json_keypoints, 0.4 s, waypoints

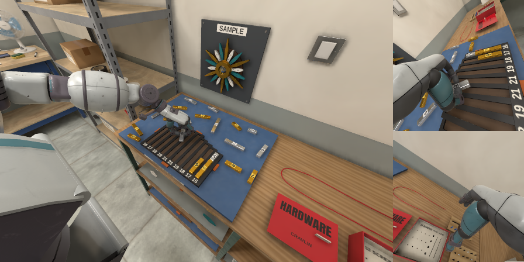R 556 -414 320, 0 0 -100, 100 0 0, 119, tips 21 -14 152, 30 130 154, 6 130 155. L 536 439 74, 7 -10 -99, -55 83 -12, 5, tips 24 -40 134, 27 -74 136, 9 -55 79. Base. Head 39 44. Camera 167 51 620, 56 45 -70, 63 -78 0
{"right": {"points": [556.0, -413.9, 439.8, 486.5, -414.1, 319.8, 625.5, -414.1, 319.8], "thumb": [21.3, -13.5, 151.9], "index": [30.0, 129.6, 153.6], "middle": [5.7, 130.3, 154.5]}, "left": {"points": [527.3, 451.0, 193.6, 529.5, 449.6, 73.0, 542.9, 429.3, 76.0], "thumb": [24.2, -39.7, 133.7], "index": [26.7, -74.3, 135.6], "middle": [8.8, -55.0, 78.8]}, "base": [0.0, 0.0, 0.000], "head": [0.678, 0.774]}

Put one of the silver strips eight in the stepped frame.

{"right": {"points": [556.3, -414.3, 439.5, 486.9, -414.3, 319.5, 625.9, -414.2, 319.6]}, "left": {"points": [538.5, 351.7, 191.8, 540.3, 346.7, 71.5, 545.6, 327.6, 74.0], "thumb": [25.0, -45.4, 131.2], "index": [27.5, -69.0, 133.5], "middle": [8.8, -55.0, 78.7]}, "base": [0.0, -0.3, 0.000]}
